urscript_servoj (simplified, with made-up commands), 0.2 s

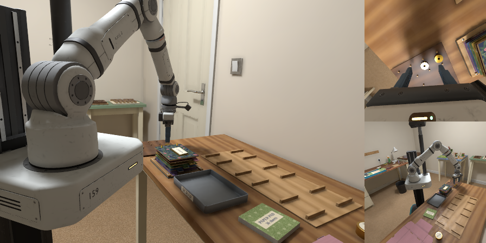R joints -87 47 97 0 36 -113, 88 567 55, 0 0 -100, 34 -94 0, 69. Torso joints 542. Base. Camera 477 -403 363, -31 93 -22, 94 32 4
servoj([-1.5208, 0.8256, 1.6867, 0.0029, 0.6302, -1.9695])
rq_move(95)
set_torso([0.542])
set_base([0.000, 0.000, 0.0000])

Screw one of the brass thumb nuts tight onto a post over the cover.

servoj([-1.5235, 0.8374, 1.6846, 0.0031, 0.6204, -1.9671])
rq_move(179)
set_base([0.000, 0.000, 0.0001])
